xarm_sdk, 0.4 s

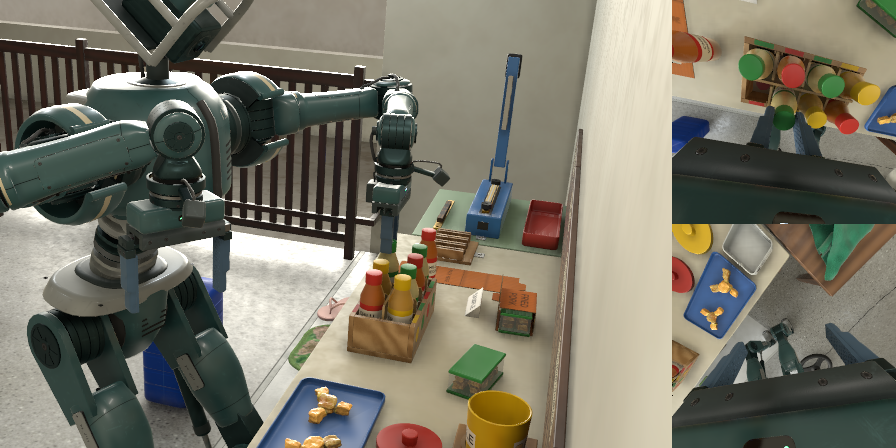R 359 -311 259, -1 -1 -100, -35 -94 1, 110. L 372 230 161, 1 0 -100, 27 -96 0, 27. Base. Camera 1011 -1000 703, -49 80 -35, 84 54 5
right.set_servo_cartesian([358.8, -311.2, 259.2, 179.5, 0.1, -20.4])
right.set_gripper_position(850)
left.set_servo_cartesian([371.9, 229.8, 161.1, 179.9, -0.4, 15.8])
left.set_gripper_position(212)
base.move(0.0, 0.0, 0.0)

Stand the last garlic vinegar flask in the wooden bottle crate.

right.set_servo_cartesian([358.6, -311.2, 259.4, 179.5, 0.1, -20.4])
left.set_servo_cartesian([371.7, 229.8, 140.0, 179.9, -0.4, 15.8])
left.set_gripper_position(297)
